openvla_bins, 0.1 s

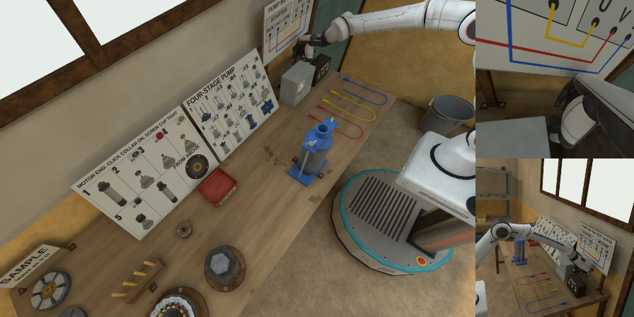R 312 -491 1127, -20 56 80, -32 -81 49, 11, tips 24 43 155, 25 90 156, 9 62 105, -14 57 94, -30 56 85. Base. Camera 802, -8 -53 -84

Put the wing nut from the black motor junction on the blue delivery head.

128 129 129 128 127 124 21 128 128 128 128 128 128 128 128 128 128 128 128 128 128 128 128 128 128
